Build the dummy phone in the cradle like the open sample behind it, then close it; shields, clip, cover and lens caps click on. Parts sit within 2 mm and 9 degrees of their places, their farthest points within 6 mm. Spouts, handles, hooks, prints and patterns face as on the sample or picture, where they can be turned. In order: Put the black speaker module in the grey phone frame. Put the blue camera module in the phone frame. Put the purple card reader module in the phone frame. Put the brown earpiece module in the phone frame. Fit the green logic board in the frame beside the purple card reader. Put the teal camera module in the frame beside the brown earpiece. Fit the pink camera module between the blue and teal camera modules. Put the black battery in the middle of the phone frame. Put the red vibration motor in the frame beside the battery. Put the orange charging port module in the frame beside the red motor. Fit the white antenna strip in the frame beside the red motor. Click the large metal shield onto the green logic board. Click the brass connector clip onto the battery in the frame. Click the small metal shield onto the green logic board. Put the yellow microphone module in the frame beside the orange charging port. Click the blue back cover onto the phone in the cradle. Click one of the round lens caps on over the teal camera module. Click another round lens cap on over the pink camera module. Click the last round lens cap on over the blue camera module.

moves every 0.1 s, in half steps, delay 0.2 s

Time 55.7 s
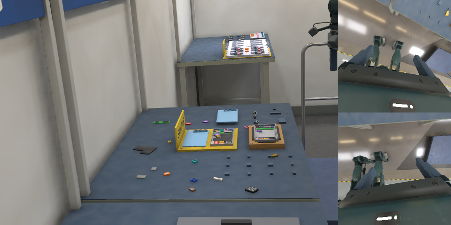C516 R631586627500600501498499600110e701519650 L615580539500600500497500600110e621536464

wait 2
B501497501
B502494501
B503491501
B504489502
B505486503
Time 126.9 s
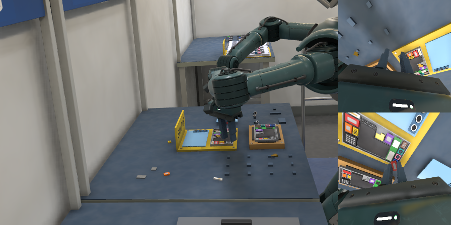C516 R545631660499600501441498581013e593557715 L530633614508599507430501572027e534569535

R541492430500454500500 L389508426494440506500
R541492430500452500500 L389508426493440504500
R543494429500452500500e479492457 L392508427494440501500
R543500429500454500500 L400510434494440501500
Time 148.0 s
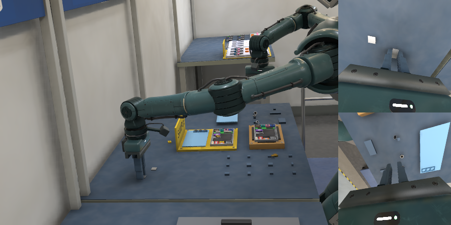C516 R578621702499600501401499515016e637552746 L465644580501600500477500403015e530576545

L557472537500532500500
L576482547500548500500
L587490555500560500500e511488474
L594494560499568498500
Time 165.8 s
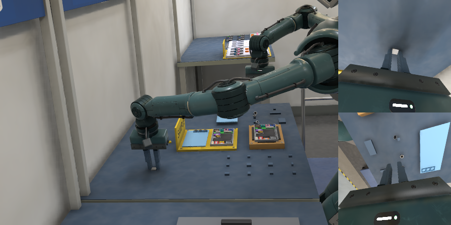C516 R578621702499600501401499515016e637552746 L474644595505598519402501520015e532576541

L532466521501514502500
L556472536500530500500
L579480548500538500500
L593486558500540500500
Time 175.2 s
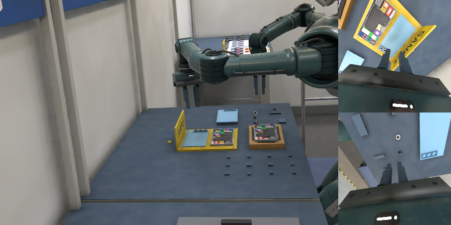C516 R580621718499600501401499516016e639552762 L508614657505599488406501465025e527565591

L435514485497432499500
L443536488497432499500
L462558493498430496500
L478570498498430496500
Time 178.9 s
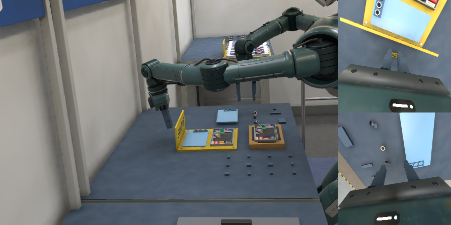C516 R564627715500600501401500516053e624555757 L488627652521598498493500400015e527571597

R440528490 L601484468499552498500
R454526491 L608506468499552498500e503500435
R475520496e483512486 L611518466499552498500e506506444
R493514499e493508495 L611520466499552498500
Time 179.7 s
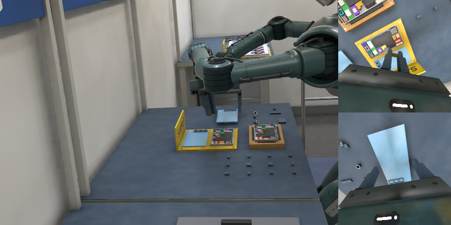C516 R545636712500600501401499515092e608561747 L531618640512598483421499439015e528569573

L609522470499552498500
L606526469501552497500
L598536471501552497500e498518517
L583542477499550498500
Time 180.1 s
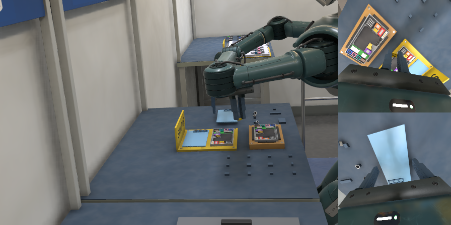C516 R545636711500600501401500515092e608561747 L554622633504598479403499475015e529572573

L552546487499542498500
L522546495499532498500
L508534498499518498500
L503518501
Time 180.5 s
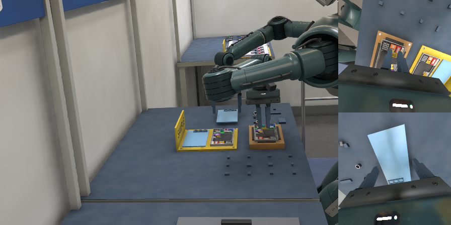C516 R545636712500600501401499515092e608561747 L568631629498598479400499507015e528576577

L500508500
hold
hold
hold
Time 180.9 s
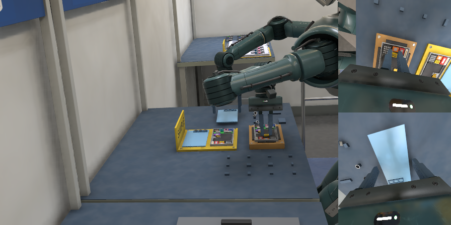C516 R545636711500600501401499515092e608561747 L569636628497598478401500515015e529579578

R500514500 L499502503
R502526499 L499506503
R502522499 L500508500
R500508500
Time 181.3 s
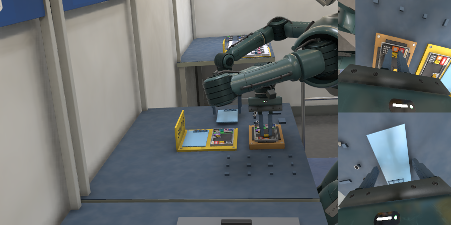C516 R545638711500600501401500515092e608561747 L569636629497598478401500514015e529579578

R500502500
R500502500500500500486 L500500500502500499510
L500500500500500500505
hold
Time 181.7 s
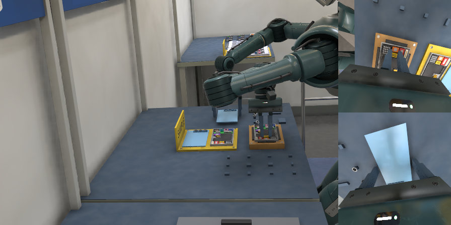C516 R545640711500600501401499515091e608563747 L569637629497598478401500514015e529580578

hold
hold
R500500500500500500493
R500500500500500500504
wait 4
R500488500 L500490500
R501476497 L496480500502500499500
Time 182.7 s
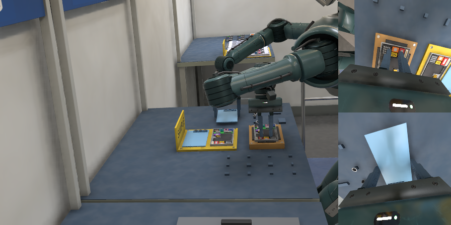C516 R545640711500600501401499515082e608563747 L569637629497598478401500514020e529580578

R507468480 L477474495506500499500
R515466460 L452476488509500500540
R526472431e489478488 L436478476511500499540
R536482407e479478478 L427478467511500499540
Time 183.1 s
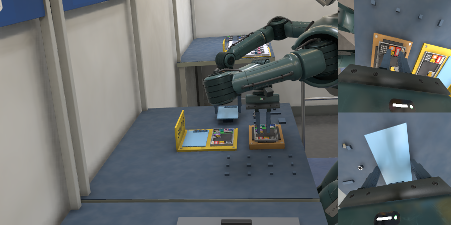C516 R546635709499600501401499515082e608561747 L565632628497598481401500514020e529577575

R542488393e472482470 L428478455511500499540
R543490387e465488462 L436480446511500499540
R543492383e462490455 L445480437511500499540
R545492382 L455480434511500499540
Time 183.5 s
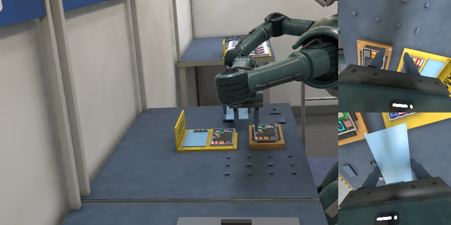C516 R555631685499600502401499515082e602556740 L548627618499600490401501514059e538571548

R546492384 L469484439511500499540
R545492386 L479488454511500499532
R542498393 L491494471
R535504406 L495498482
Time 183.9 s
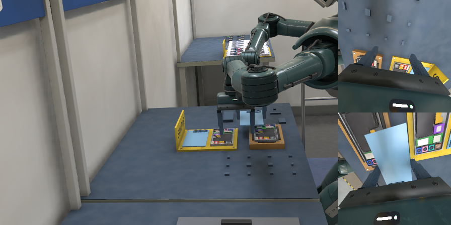C516 R565630659499600502401498515082e592555726 L541624605501600499401501514095e552567530

R525516434e476508447
R515524460e485506465 L499500498
R506524481e492510482
R502518495 L500500500
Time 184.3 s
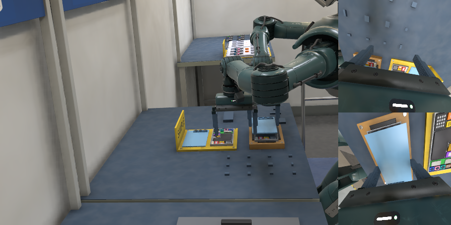C516 R571632644499600501401499515082e587556716 L540623602501600500401501514109e555566528

hold
hold
hold
R500504500500502500500
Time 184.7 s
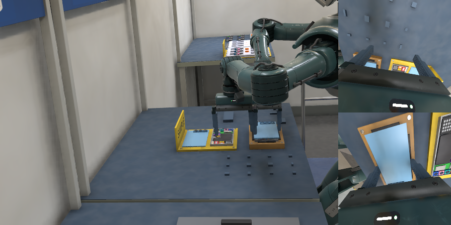C516 R571635643499600501401499515082e586558713 L540623602501600499401501514109e555566528

R501506502
R501506502
R500504500500500500510
R500502500500500500505
hold
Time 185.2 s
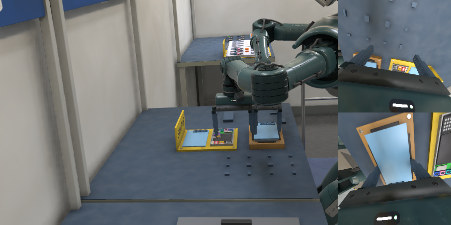C516 R571636643499600501401499516082e586558713 L540623602501600499401501514109e555566528

hold
hold
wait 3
R500490500
R500480500500500500471
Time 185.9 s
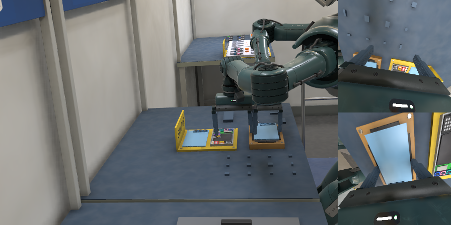C516 R571636643499600501401499516087e586559713 L540623602501600499401501514109e555566528

R499484498
hold
hold
hold
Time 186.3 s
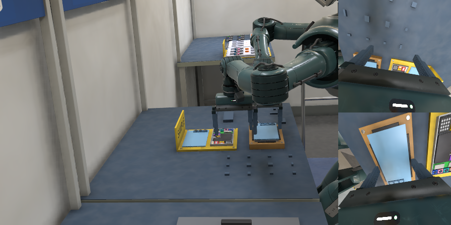C516 R571633643499600501401499516087e586557713 L540623602501600499401501514109e555566528

hold
hold
hold
R500502500
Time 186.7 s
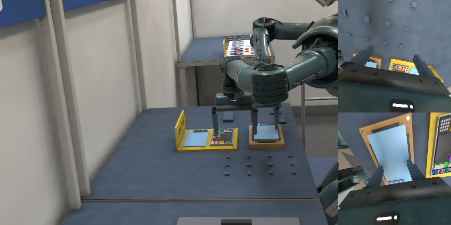C516 R571633643499600501401499516060e586557713 L540623602501600499401501514109e555566528

R500506500
R500514500
R500524500
R500530500
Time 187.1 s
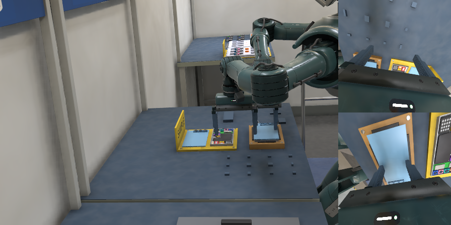C516 R571635643499600501401499516058e586558713 L540623602501600499401501514109e555566528

R500530500
hold
hold
hold
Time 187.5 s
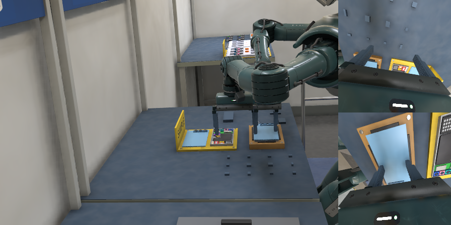C516 R571635643498600501401498516058e586559713 L540623602500600499401501514109e555566529

R501504502
R501482506500502500500
R501474527500510500500
R502476554500518500464
R501488581500522500500e534478570
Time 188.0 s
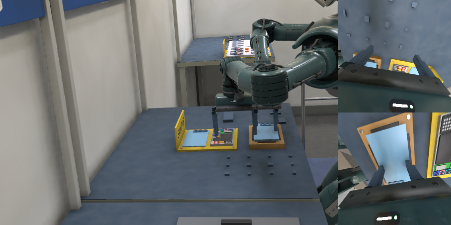C516 R571634643499600501401499516058e586558714 L540623602501600499401501514109e555566528

R501496602500522500500
R501498614500522500500
R500498621500524500500
R501498623500524500500
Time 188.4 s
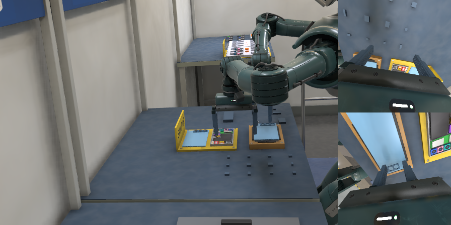C516 R571631663498600501406498533033e597554734 L540623602501600500401501514109e555566528

R500500621500522500500e581492577
R501504614502522499500
R500510600502522499500
R501520572502522499500
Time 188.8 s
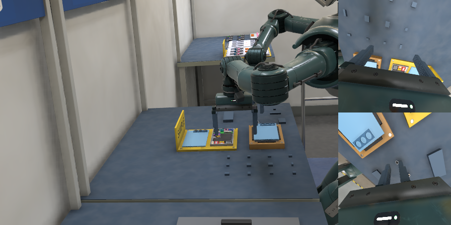C516 R571631690498600501413498549022e614553751 L540623602501600499401501514109e555566528

R501528543502520499500
R499524519501514502500
R498516505
R500508500
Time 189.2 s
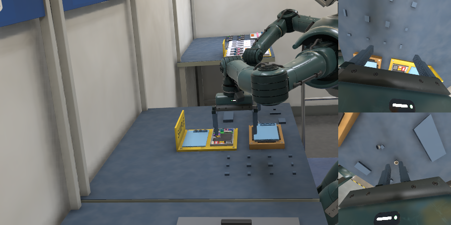C516 R572634703499600501421499561022e620556755 L540623602501600499401501514109e555566528

R500504500
hold
R500500500
R500502500
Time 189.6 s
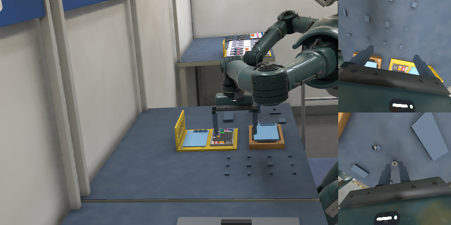C516 R571637704498600501422498563022e621557756 L540623602501600499401501514109e555566528

R500512500
R500522500
R499518498
R499510498
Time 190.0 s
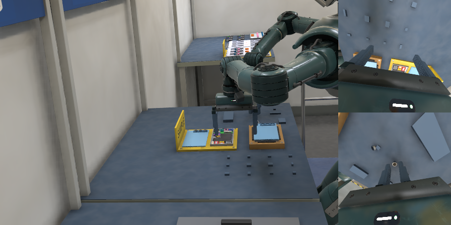C516 R571639704498600502422498563022e620558755 L540623602501600499401501514109e555566528

hold
hold
R500500500500500500487
hold
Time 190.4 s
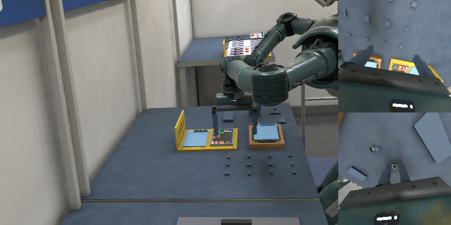C516 R571640704498600502422498563022e620559755 L540623602501600499401501514109e555566528

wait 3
R500500500500500500497
R500500500500500500497
hold
hold
R500490500
R500478496500498500500e498482496
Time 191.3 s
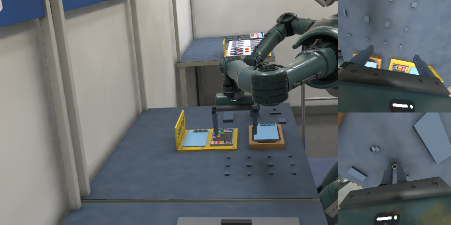C516 R571640704498600502422498563012e620559755 L540623602501600499401501514109e555566528

R500474475500488500500
R501476447500478500500
R502476424499472498500
R500476409501472497500
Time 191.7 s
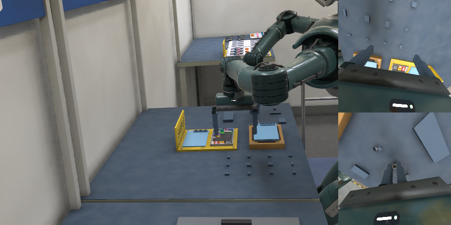C516 R571637702498600502420498560012e619556754 L540623602501600499401501514109e555566528

R501478402500472500500e433488441
R502480399500474500500e437488439
R500484400500474500500e439490431
R500490404500472500500
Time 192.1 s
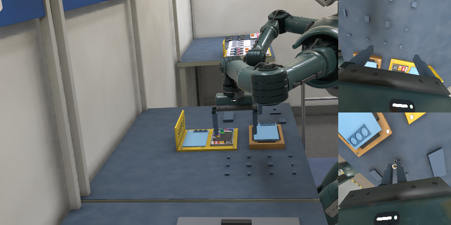C516 R571631680499600502408498539012e603553741 L540623602501600499401501514109e554566529

R501504427498472501500
R500516454498474501500
R498520480500484500500
R500516496
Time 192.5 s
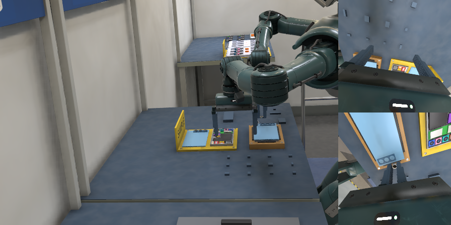C516 R572630663499600502402498522012e595553731 L540623602501600499401501514109e554567529

R500508500
hold
R500500500
hold
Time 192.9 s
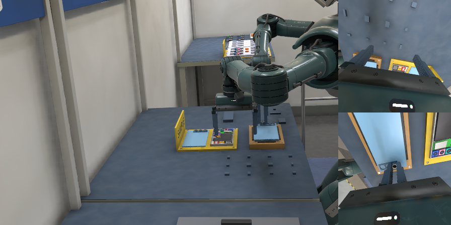C516 R572633660499600502401498515012e593556728 L540623602501600499401501514109e555567528

hold
R500504500
R500506500
R500506500
R500504500498500501505
hold
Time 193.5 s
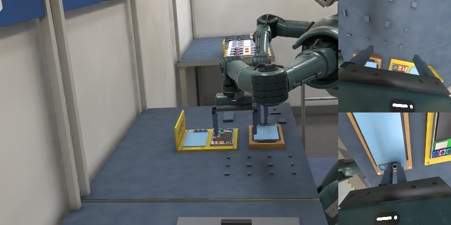C516 R572634660498600502401498515012e593556728 L540623602501600499401501514109e555567528

hold
hold
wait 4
R500490500
R500482500500500500483
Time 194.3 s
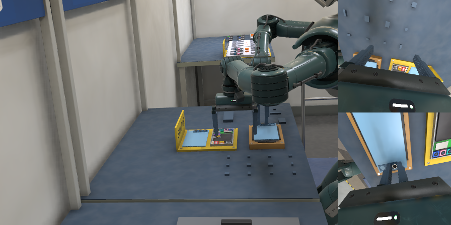C516 R572634660498600501401498515017e593556728 L540623602501600499401501514109e555567528

R500486500
hold
hold
R500502500
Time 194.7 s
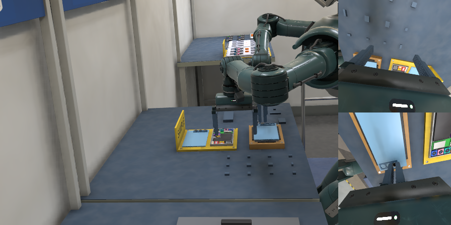C516 R572632660498600501401498515003e593555729 L540623602501600499401501514109e555567528

R500508500
R500514500
R500524500
R500530500
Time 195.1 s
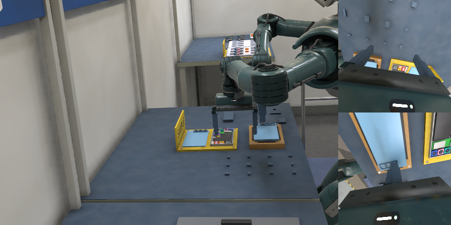C516 R572633660498600501401498515000e593556729 L540623602501600499401501514109e555567528

R500528500
R500528500501500497500
hold
hold
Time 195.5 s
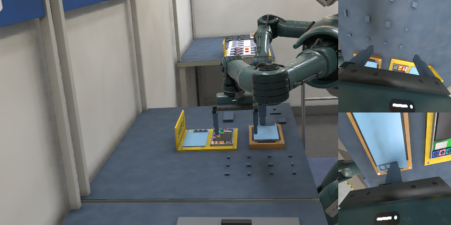C516 R572634660497600501401497515000e593557728 L540623602500600499401501514109e555566529

R500504500
R500482504499498498500
R501474527500484500500e518478524
R501478552500470500521e531480544
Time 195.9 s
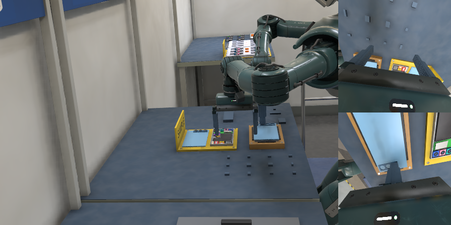C516 R572634660499600502401499515000e593556729 L540623602501600499401501514109e555567528

R502490565500462500500e539486550
R501500568500460500500
R501504568500460500500
R500510566500460500500
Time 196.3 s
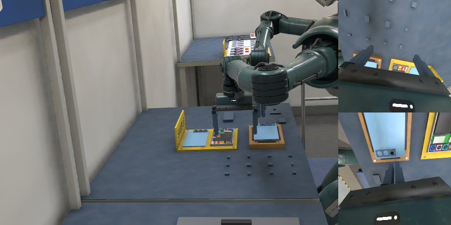C516 R572630670499600501400499496010e599553736 L540623602501600499401501514109e555566528

R501522552500462500500
R499530535500468500500
R499526519500480500500
R501518506
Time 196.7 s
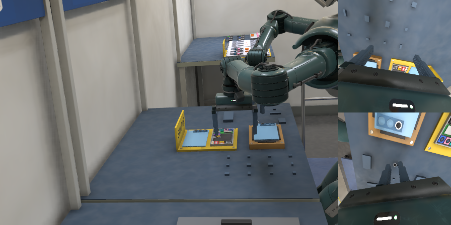C516 R572632683499600501406499467021e607555746 L540623602501600499401501514109e555567528

R500508500
hold
hold
hold
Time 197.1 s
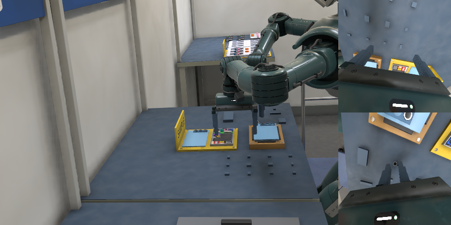C516 R572636686499600501409499458021e608557747 L540623602501600499401501514109e555567528

hold
R500496500
R500490500503498501500
R500486500509488504500
R500486500516478507500
R503492501517472511500
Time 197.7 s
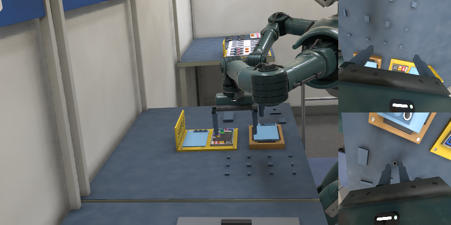C516 R572635686498600503410499457021e608556746 L540623602501600499401501514109e555567528

R504498500517472511500e485476481
R504502500517472511500
R504506498517472514500
R502510499515472515500
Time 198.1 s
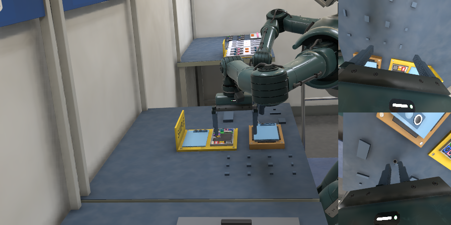C516 R572633686490599513419499442021e605552743 L540623602501600499401501514109e555567528

R498510501511476512500
R498512501507486508500
R500512500504494503500
R500508500
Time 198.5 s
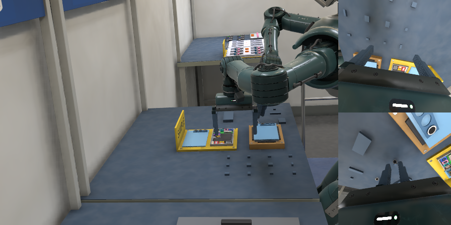C516 R572635686476595521433499426021e602551740 L540623602501600499401501514109e555567528

hold
hold
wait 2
R500508500
R500516500
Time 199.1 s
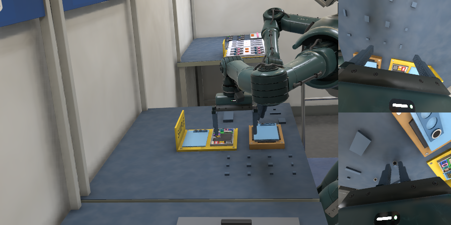C516 R572637686475594522434500425021e602551739 L540623602501600499401501514109e555567528

R501520497
R502518499501500502500
R500514500
hold
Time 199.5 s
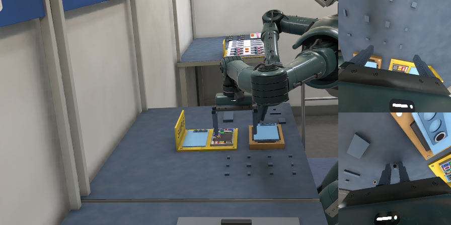C516 R572641685475594522434500425021e601554739 L540623602501600499401501514109e555567528

R500502500
R500502500500500500489
hold
R500500500
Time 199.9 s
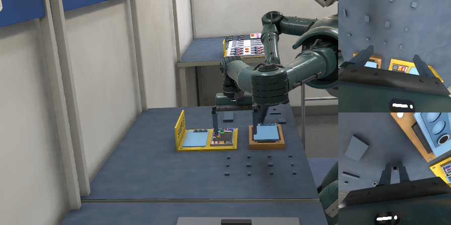C516 R572642685474594522434500425018e600555738 L540623602501600499401501514109e555567528

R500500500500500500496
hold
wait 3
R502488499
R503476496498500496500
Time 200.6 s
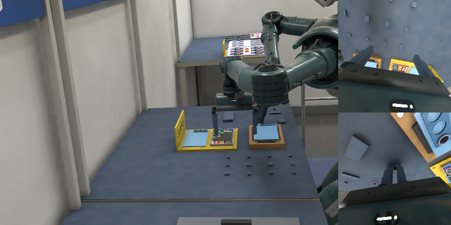C516 R572642686474594522434500425012e600555738 L540623602501600499401501514109e555567528

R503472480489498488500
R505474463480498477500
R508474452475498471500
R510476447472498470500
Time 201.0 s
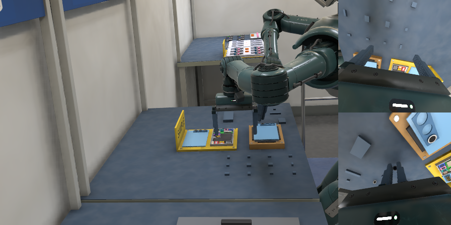C516 R573636681483598515435500424013e602552739 L540623602501600499401501514109e555567528

R510478447472498470500
R510478447474498469500
R509480445473498467500
R509484445473498467500e485528485
